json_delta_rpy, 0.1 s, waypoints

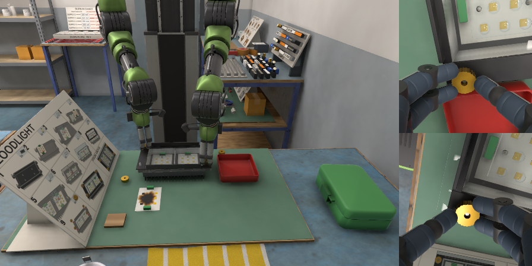R 387 -91 845, 1 -1 -100, 93 37 0, 15, tips 0 -17 144, 12 15 146, -12 16 146. L 485 135 845, 1 0 -100, -98 21 -1, 15, tips 0 17 145, 12 -15 146, -12 -15 145. Base. Camera 1183 70 1347, -87 4 -50, 5 100 1

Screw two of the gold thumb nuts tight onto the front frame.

{"right": {"position": {"x": 0.7, "y": 1.2, "z": 0.4}, "rotation": {"roll": 0.4, "pitch": 0.3, "yaw": -36.0}, "grip": 0.01, "thumb": {"thumb_x": 0.0, "thumb_y": 13.6, "thumb_z": -5.6}, "index": {"index_x": 0.0, "index_y": -8.6, "index_z": -2.8}, "middle": {"middle_x": 0.0, "middle_y": -10.7, "middle_z": -3.8}}, "left": {"position": {"x": 1.0, "y": -0.4, "z": 0.3}, "rotation": {"roll": 0.0, "pitch": 0.1, "yaw": -36.0}, "grip": 0.01, "thumb": {"thumb_x": 0.0, "thumb_y": -15.2, "thumb_z": -5.9}, "index": {"index_x": 0.0, "index_y": 10.4, "index_z": -3.8}, "middle": {"middle_x": 0.0, "middle_y": 8.8, "middle_z": -3.0}}, "base": {"forward": -0.5, "left": -0.3, "turn_left": 0.0}}
